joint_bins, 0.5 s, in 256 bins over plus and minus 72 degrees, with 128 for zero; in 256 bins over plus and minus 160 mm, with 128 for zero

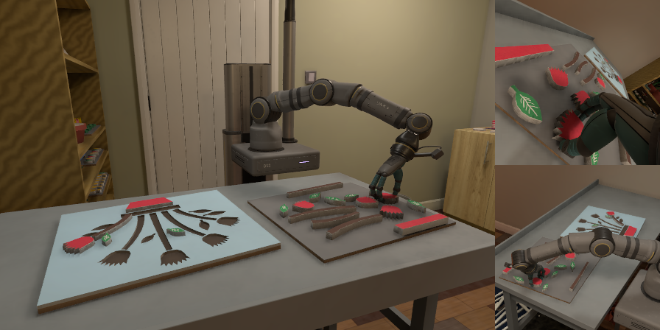R joints -32 68 -5 46 -28 86 125, 554 169 25, 0 0 -100, 2 -100 0, 43, tips 12 11 104, 18 67 105, 3 68 105. Torso joints 522. Base. Camera 1215 -472 329, -92 31 -24, 33 95 -2

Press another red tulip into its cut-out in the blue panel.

134 106 125 153 124 118 118 122 129 129 128 128 127 128 128 128 128 128 128 128 128
